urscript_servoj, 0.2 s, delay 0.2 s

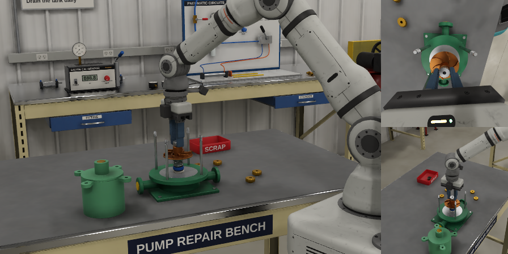R joints -12 34 90 0 56 115, 630 123 146, 0 -1 -100, -98 21 0, 27. Torso joints 569. Camera -557 1069 544, 74 -63 -23, -65 -76 -2
servoj([-0.2146, 0.5953, 1.5736, -0.0081, 0.9734, 2.0050])
rq_move(193)
set_torso([0.569])

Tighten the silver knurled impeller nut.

servoj([-0.2113, 0.5969, 1.5712, -0.0021, 0.9774, 2.5202])
rq_move(219)
